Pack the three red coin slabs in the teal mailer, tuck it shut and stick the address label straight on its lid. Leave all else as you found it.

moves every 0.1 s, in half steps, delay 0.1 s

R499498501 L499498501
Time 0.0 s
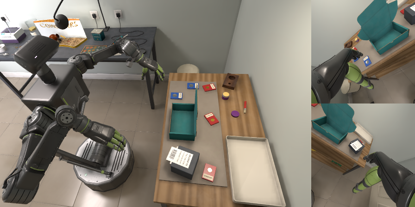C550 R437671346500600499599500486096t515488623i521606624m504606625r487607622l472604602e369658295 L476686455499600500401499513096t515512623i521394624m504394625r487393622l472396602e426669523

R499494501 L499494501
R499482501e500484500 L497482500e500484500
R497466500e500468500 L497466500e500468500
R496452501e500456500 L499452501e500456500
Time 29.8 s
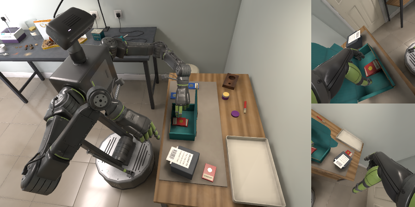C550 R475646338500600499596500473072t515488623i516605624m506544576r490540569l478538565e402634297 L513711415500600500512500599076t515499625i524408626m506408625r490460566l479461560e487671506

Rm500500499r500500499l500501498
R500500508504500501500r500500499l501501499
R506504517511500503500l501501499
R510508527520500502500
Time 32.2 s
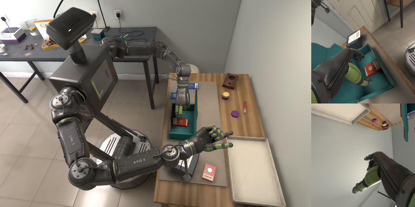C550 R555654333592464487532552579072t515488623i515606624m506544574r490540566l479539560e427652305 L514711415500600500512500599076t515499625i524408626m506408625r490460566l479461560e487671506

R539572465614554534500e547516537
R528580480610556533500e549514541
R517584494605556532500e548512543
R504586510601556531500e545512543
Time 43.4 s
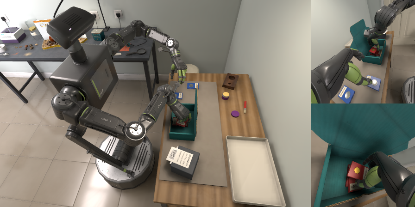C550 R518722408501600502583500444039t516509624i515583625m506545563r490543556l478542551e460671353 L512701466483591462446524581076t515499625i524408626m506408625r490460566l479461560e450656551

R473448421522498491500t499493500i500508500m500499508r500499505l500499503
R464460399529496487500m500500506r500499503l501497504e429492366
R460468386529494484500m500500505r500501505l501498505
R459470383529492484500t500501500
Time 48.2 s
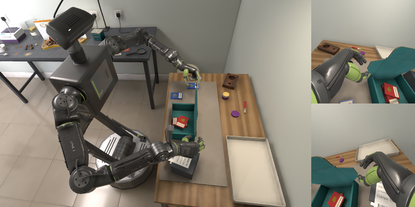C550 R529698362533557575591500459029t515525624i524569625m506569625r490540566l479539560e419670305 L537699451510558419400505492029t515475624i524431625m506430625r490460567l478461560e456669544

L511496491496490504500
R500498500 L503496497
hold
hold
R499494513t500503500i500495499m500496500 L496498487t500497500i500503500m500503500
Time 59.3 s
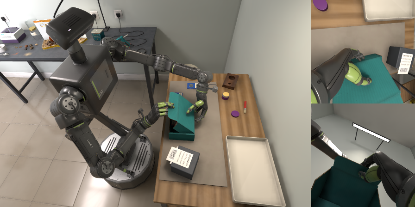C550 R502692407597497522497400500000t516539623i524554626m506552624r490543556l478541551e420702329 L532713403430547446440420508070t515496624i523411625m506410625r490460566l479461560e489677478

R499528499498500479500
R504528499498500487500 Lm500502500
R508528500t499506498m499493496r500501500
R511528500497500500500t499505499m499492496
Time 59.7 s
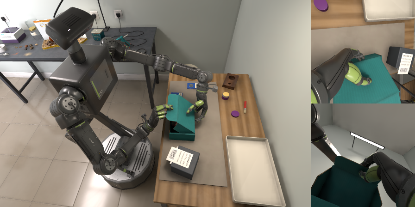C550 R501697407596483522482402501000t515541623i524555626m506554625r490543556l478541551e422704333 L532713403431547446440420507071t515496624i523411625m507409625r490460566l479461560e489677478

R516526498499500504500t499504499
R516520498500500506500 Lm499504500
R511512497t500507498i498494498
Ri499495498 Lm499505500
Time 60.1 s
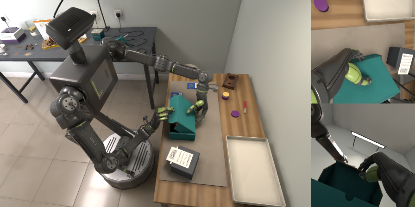C550 R503701407596484523483401502000t514538624i524552625m506554624r490543556l478541551e423705335 L532713403431548446440421507071t515496624i523411625m507409625r490460566l479461560e489677478

Rt501508497
hold
R504506499499500504500t501506498i499496499m500494497 Lt500502500i500498500m499504500
R497510500500500508500t500502499i499499499m500498499 L493500499499500496500
R492514500502500516500t500499500i500501500m500501500 L492500500498500490500t500501500
R496514501500500517500t500497500i500503499m500502500 L493500502m499504500
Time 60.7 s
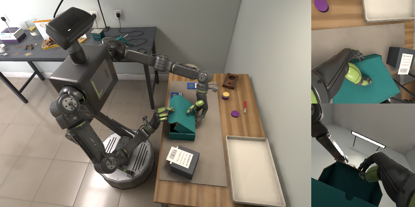C550 R503702407596486523485401502001t515538624i524553626m506555624r490543556l478541551e422705335 L532713403431549446438422508072t515497625i523410625m506409625r490460566l479461560e489678479

R501514501502500516500t500494501i500503500m499503500 Lm499503500
R503518500502500518500t500486501i499516500m499512500r500498503l500500503
R504520501502500521500i499516499m500512500r500499503l500499503
R504514501502500521500i499514498m500509499r500498507l501498506
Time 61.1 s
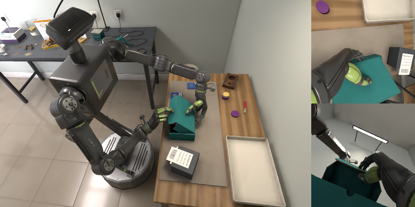C550 R502705407597497522496400500018t514531624i524562626m506566626r490543557l478541552e419706333 L531713403433550446436424508072t515497625i523409625m506410625r490460566l479461560e489679481

R503508500502500524500i499508498m500502499r500500504
R503508500502500530500i499503499m500497499r500500504l500500503 L496498501501500499500m500502500
R503510500504500534500i500496501m500493499r500500502l500500502 L494500500500500497500
R503510500504500537500i501494501m500489499r500500502l500500502 L493500502499500496500
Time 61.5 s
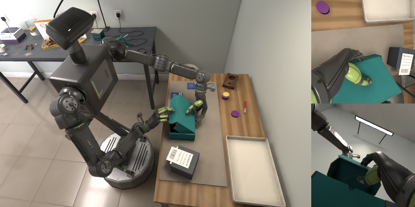C550 R502707407597513522513401498041t514523625i523577624m506583625r490542563l479539557e416706331 L531713403433551446435424508073t515497625i523409625m506410625r490460566l479461560e489679481

R501512501504500540500t501500500i501494501m499486499e491494486 L493500502498500493500
R497514503504500540500m499484499r500499501e496492487 L493500502500500489500m499502500
R496516501504500540500m499487499r500499501 L493502502500500486500
R490516502505500535500m500493500 L490504502498500482500
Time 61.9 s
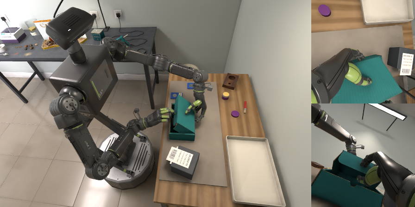C550 R501710407590537523539408495033t515523625i524571625m506572624r490541565l478539559e414705328 L531714404437555445431428508073t516497624i523409625m506410625r490460566l479461560e488681484

R486518500505500530500 L487502502498500479500
R487518502502500524500m500500501 L486502500498500479500t498499500
R492516500500500520500m500503501 L489502500497500480500t498499500m500500501
R496508501m500504502 L492502500497500489500t498499500
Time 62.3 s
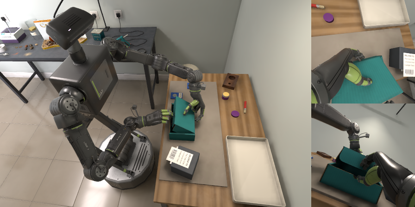C550 R498715408580555524558419493029t515523625i524570625m506564624r490540566l478539559e412704327 L529715404445563444421440510073t516498624i523409625m506411625r490460566l479461560e485684490

R500502500501500504500m500505502 Lm500499500
Rm500506502 L497502500t497499500
Rm500507502
Rm500507502 L497502500500500497500
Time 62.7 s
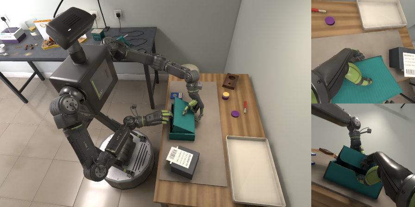C550 R498717408576560525563423492030t515523625i524570625m506566624r490540566l478539559e412704327 L529715404448564443418444510073t516498624i523409625m506410625r490460566l479461560e484685491

R501504499500498503500m500508502 L494504503501498490500
R500510497500496506500m500508502 L490508504500496483500e491508524
R500508497500498506500m500508502 L490508504498498482500t496498500
R497502497500500506500m500508501 L490510502498500482500
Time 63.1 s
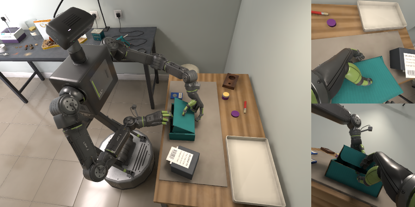C550 R497718408574561526565424493031t515523625i524570625m506568625r490540566l478539559e412704326 L528715404454567442415449509074t517498624i523409625m506409625r490460566l479461560e483686494

R493494496m500508501 L489512500500500477500t494498500
R489488495m500508501 L486514500499500472500t493497500
R483484492 L484516502498500468500t492497500
R479480488m500509501 L486518500498500465500
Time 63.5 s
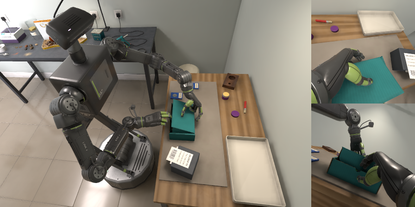C550 R495719407572564527567426493031t515523625i524570625m506569625r490540566l478539559e411704325 L527716405465573441407463510074t518498624i523409625m506409625r490460566l479461560e480688499

R474478486m500507501e488486480 L489516500499498466500t491497499
R469480489m500500501e487486479 L490512502498498470500
R470484491m500494500 L492510503498500476500
R479488493m500493499 L494508503498500482500
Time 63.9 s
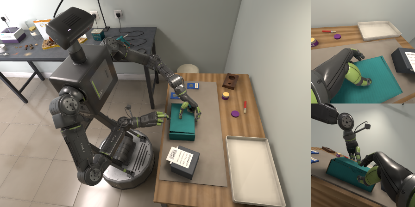C550 R489715404573563526567426493035t515523625i524570625m506577626r490540566l478539559e408701321 L526719404483578439401486510073t514497624i523409625m506409625r490460566l479461560e475693503

R489492497 L497506503498500487500m501500500
L497504503500500492500t496499500
hold
R500498500 Lt496499500
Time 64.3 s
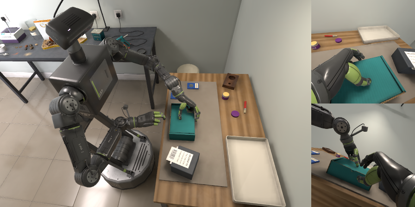C550 R486714403573563526567426493032t515523625i524570625m506571626r490540566l478539559e406701320 L525720404490578438401496510072t514496624i523409625m506409625r490460566l479461560e473695505

L499506501500500497500
hold
Lt496499500
Lt496500500
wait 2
R499500501 Lt496500500
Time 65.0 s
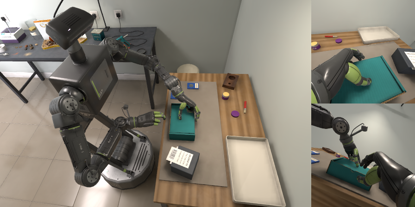C550 R487713403573563526567426493032t515523625i524570625m506570625r490540566l478539559e406700320 L525720404491578438401496510072t515496624i523409625m507409625r490460566l479461560e473695505

hold
R497500500
Lt497501500
hold
R501498493500504500500t500502500i500499500m500499500 L500496500t499489500i500512500m500512500
R508500483497510500500t500507499i499497500m500496499r500500499l501500499 L503480500503500497500t500489500
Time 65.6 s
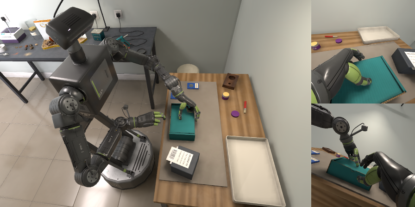C550 R487714404573563526567426493032t515523625i524570625m506570625r490540566l478539559e406701320 L525720405491578438401496510072t515497625i523409625m507409625r490460566l479461560e473695505

R511502474496520499500t500502500i500499500m500499500r500500501l501500500 L507464501503502497500i500511500m500499500
R511504469493532499500t500506499i500497500m500496499r500500499l500500499 L509460505506502497500t501491500i500512500
R509504467492542500500t500501500i500499500m500499500r500500501l500500501 L505470515510502496500t500491500i500512500
R509504467492546500500t500506498i500497499m500497499r500500499l500500499e512538551 L493482521513506496500t500491500i500511500
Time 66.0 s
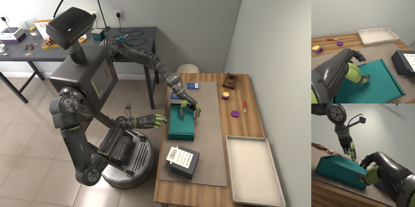C550 R489715397576564513565425485025t515527624i524568625m506568625r490540566l479539559e405703323 L527714405491580440401497511052t515485625i524424626m507412626r490460566l479461560e475693505

R508504466489548500500t500501500i500499500m500499500r500500501l500500501e517536555 L484494529518508495500t500490500e509476520
R508504463489550500500t500498501m500500501e517534560 L479498533523508494500t500498499i500502499m499505499r500500499
R509502462490550502500m500501501e517528560 L478494534525510494500t500497500i500501500m499505500r500500499
R509502459490550502500e514526561 L479486533530512492500t500497500m500512500r500499500
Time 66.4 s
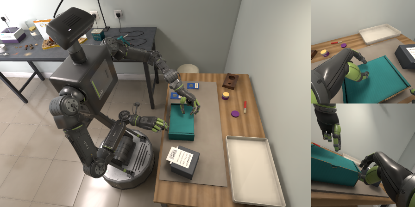C550 R491716388574564481557424467021t515530624i524566625m506566625r490540566l479539560e408711335 L525713411492587452401500516037t515474625i523435625m507411625r490460566l479461560e477688509

R509502459490550502500t500499500e504530568 L485478533531512491500t500497500m500512500r500500501
R512504459492550503500e496532579 L488476533532512492500m500512500
R515504462492550503500e504524579 L488474533532514492500m500512500
R519502466490548502500e517516580 L488476530531514491500t500498500i500501500m500499500r500500499
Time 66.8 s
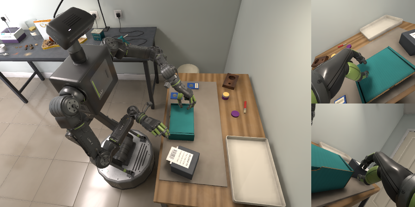C550 R493717378559564451543423453024t515527624i524566625m506567625r490540566l478539560e409718350 L521709420494596474403501525027t515472624i523435626m506425625r490460567l479461560e480681511

R522502471493546502500e526508577 L489478529527510492500t501493498i500503499m500500499r500500498l500499499
R522502477493542502500e533498573 L491478527523508494500t500500499i500500499m500501500r500500499l500499500
R521500481494534500500 L491480521515506495500t500497499i500502499m500506499r500500499l500500499
R519500483497522500500 L492486517511504497500t500494499i500503499m500508499r500500497l500500497
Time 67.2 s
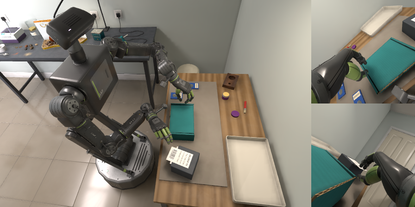C550 R497718370536561430527421445024t515527624i524566625m506567625r490540566l478539560e415719367 L520705428499600494406501533020t516468623i523437625m506428625r490460565l479461559e483675512

R512498487497512500500 L493490510t501490498i499505499m500506498
R504498493 L496494504m500504499r500500497l501499497
Lt499508502i500495501m500500501r500500502l500500502
Li501494502m500499502r500499503l500500502
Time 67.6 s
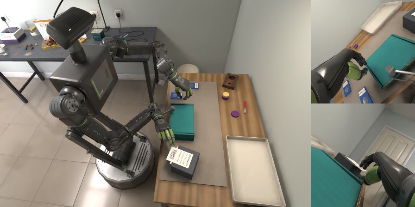C550 R500719367528560425521420444024t515527624i524566625m506567625r490540566l478539560e420718371 L519703431500600499406501535007t516461622i523441624m506436623r490460562l479460556e483674513

hold
R500498492t500505500i500495500m500495500 Lr500500502l500500502
R502498477
R505498466t500505500i500495500m500495500 L497498497
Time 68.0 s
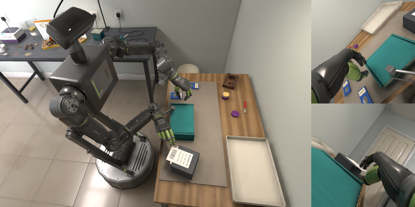C550 R500719367528560425521420444022t515528624i524565625m506566626r490540566l478539560e420718370 L519703431500600499406501535021t515471624i524435626m506435625r490459565l478460558e483674513

R509498464t500505500i500495500m500494500
R508498472t500504500i500495500m500495500
R504498482t500504500i500495500m500494500
Rt500505500i500495500m500494500
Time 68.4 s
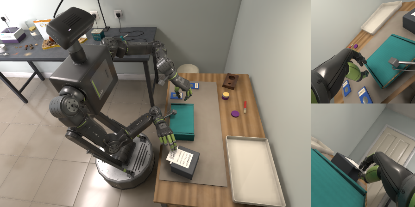C550 R502719360528560425521420444008t515535625i524558626m506558626r490540566l478539560e419718366 L519703431500600499406501535021t515471624i524435626m506435625r490460566l478461560e483674513

R499498496t500501500i500499500m500499500
Rt500505498i499498499m500498498r500500499l500500499
Rt501510496i499495498m500496497r500500497l501500497
Rt501512495i499494497m500494496
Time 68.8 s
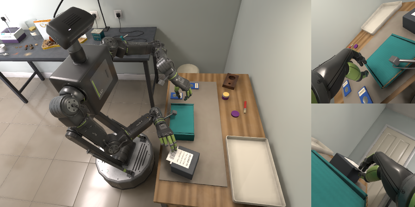C550 R503718359528560425521420444005t515536625i524556626m506556626r490540566l478539560e420717366 L519703431500600499406501535021t515471624i524435626m506435625r490460566l478461560e483674513

Rt501509497r500500497
Rt500507498i498493497m499494497r500500497l501500498
Rt500506498l500500498
Rr500500497l500500498
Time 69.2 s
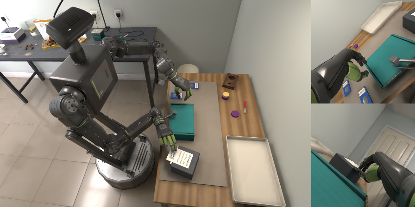C550 R503718359528559425521420444000t516540623i524556625m507555625r490540562l479539557e420717366 L519703431500600499406501535021t515471624i524435626m506435625r490460566l478461560e483674513

Rr500500497l500500498
R496496499
R496484499r500501497l500501498
R499470499l500501498
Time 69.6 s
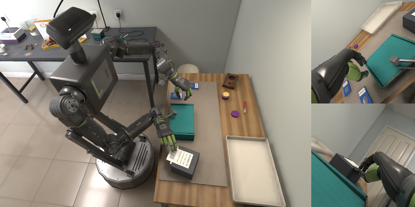C550 R503718359528559425521420444000t516541623i523556625m506554624r491540559l479539554e420717366 L519703431500600499406501535021t515471624i524435626m506435625r490460566l478461560e483674513

R503456497m500497499
R508448497r499501499l500501499
R510446496497500497500t499506498l500501499
R507448496490500496500i500496499r499501499
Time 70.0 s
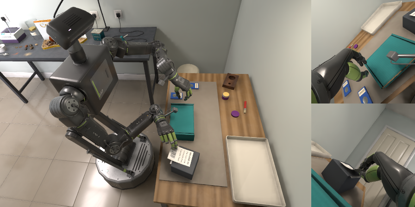C550 R504710358528560425521420444000t516541623i523553624m506553624r490541557l479541552e422716365 L519703431500600499406501535021t515471624i524435626m506435625r490460566l478461560e483674513

R503450497483500495500r500502499
R500460503484496493500e511492480
R499470507490486493500t499507498m500497499
R496484516493472496500
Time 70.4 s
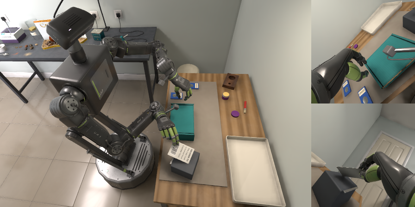C550 R505699358531551420519414452000t516541623i524552624m506553624r490543556l478541551e425714362 L519703431500600499406501535021t515471624i524435626m506435625r490460566l478461560e483674513

R495496526494460497500
R496502533494454497500m500495498
R498504534493450496500
R498504534494448494500
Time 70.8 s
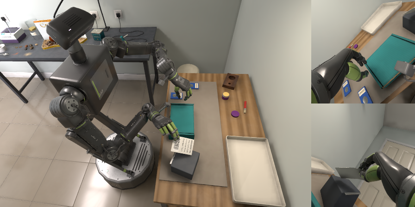C550 R506697364553546429528411463000t516541623i524553624m506553624r490543556l478541551e419716354 L519703431500600499406501535021t515471624i524435626m506435625r490460566l478461560e483674513

R498504534496448496500e469486431
R498500531494450494500e475478428
R499498530494450494500e476472430
R499498530493448496500e479466430
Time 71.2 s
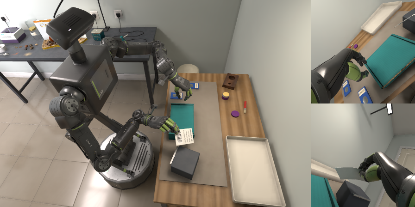C550 R507698373578540453535408481000t516541623i524553624m507552624r490543556l478541551e411713340 L519703431500600499406501535021t515471624i524435626m506435625r490460566l478461560e483674513

R499498530493448496500e483462431
R501500528494448494500e489458437
R502500527494448494500
R503502528493448496500
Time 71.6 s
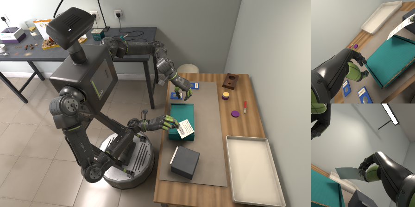C550 R508698381592535485536407500000t516541623i524553624m507552624r490543556l478541551e407705326 L519703430500600499406501535021t515471624i524435626m506435625r490460566l478461560e483674513

R502502530493450496500
R503502528496448496500
R505502530496448496500e522456468
R505504530494450497500e535454475
